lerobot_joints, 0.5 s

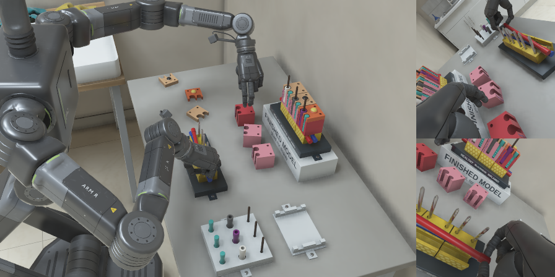R joints 64 37 -80 123 31 -84 77, 425 -72 74, 0 4 -100, 99 13 1, 2, tips 18 34 106, 18 57 108, 7 45 63, -10 43 56, -22 42 51. L joints 82 40 -81 58 117 -73 -73, 577 237 112, 1 -1 -100, -10 100 -1, 79, tips 15 0 124, 23 -94 126, 7 -94 125, -10 -40 66, -22 -39 60. Torso joints 278. Base. Camera 381 -965 1037, 5 73 -68, 100 -7 -1
{"right_j1.pos": 64.2, "right_j2.pos": 37.3, "right_j3.pos": -80.4, "right_j4.pos": 123.2, "right_j5.pos": 30.5, "right_j6.pos": -83.6, "right_j7.pos": 76.8, "right_grip.pos": 2, "right_thumb_x.pos": 18.2, "right_thumb_y.pos": 34.1, "right_thumb_z.pos": 106.0, "right_index_x.pos": 18.4, "right_index_y.pos": 56.7, "right_index_z.pos": 108.1, "right_middle_x.pos": 6.6, "right_middle_y.pos": 44.5, "right_middle_z.pos": 63.0, "right_ring_x.pos": -10.0, "right_ring_y.pos": 43.1, "right_ring_z.pos": 56.0, "right_little_x.pos": -22.0, "right_little_y.pos": 41.8, "right_little_z.pos": 50.7, "left_j1.pos": 81.7, "left_j2.pos": 39.7, "left_j3.pos": -81.0, "left_j4.pos": 58.0, "left_j5.pos": 117.1, "left_j6.pos": -73.0, "left_j7.pos": -73.1, "left_grip.pos": 83, "left_thumb_x.pos": 14.8, "left_thumb_y.pos": 0.4, "left_thumb_z.pos": 124.3, "left_index_x.pos": 23.3, "left_index_y.pos": -93.9, "left_index_z.pos": 125.6, "left_middle_x.pos": 6.6, "left_middle_y.pos": -93.9, "left_middle_z.pos": 125.1, "left_ring_x.pos": -10.1, "left_ring_y.pos": -40.0, "left_ring_z.pos": 66.3, "left_little_x.pos": -21.6, "left_little_y.pos": -39.1, "left_little_z.pos": 59.6, "t1.pos": 277.8, "forward.pos": 0.0, "left.pos": 0.0, "turn_left.pos": 0.0}

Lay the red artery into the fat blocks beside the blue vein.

{"right_j1.pos": 63.8, "right_j2.pos": 35.9, "right_j3.pos": -82.6, "right_j4.pos": 121.6, "right_j5.pos": 28.5, "right_j6.pos": -84.4, "right_j7.pos": 74.8, "right_grip.pos": 0, "right_thumb_x.pos": 19.4, "right_thumb_y.pos": 47.9, "right_thumb_z.pos": 98.4, "right_index_x.pos": 22.1, "right_index_y.pos": 40.9, "right_index_z.pos": 97.2, "right_middle_x.pos": 6.6, "right_middle_y.pos": 44.1, "right_middle_z.pos": 63.1, "right_ring_x.pos": -10.2, "right_ring_y.pos": 42.6, "right_ring_z.pos": 55.8, "right_little_x.pos": -21.4, "right_little_y.pos": 41.8, "right_little_z.pos": 51.4, "left_j1.pos": 81.7, "left_j2.pos": 39.7, "left_j3.pos": -81.0, "left_j4.pos": 58.2, "left_j5.pos": 117.0, "left_j6.pos": -73.0, "left_j7.pos": -73.0, "left_grip.pos": 83, "left_thumb_x.pos": 14.9, "left_thumb_y.pos": 0.5, "left_thumb_z.pos": 124.3, "left_index_x.pos": 23.2, "left_index_y.pos": -93.9, "left_index_z.pos": 125.6, "left_middle_x.pos": 6.6, "left_middle_y.pos": -94.1, "left_middle_z.pos": 125.1, "left_ring_x.pos": -9.7, "left_ring_y.pos": -40.0, "left_ring_z.pos": 66.4, "left_little_x.pos": -21.1, "left_little_y.pos": -39.4, "left_little_z.pos": 59.9, "t1.pos": 277.8, "forward.pos": 0.0, "left.pos": 0.1, "turn_left.pos": 0.0}
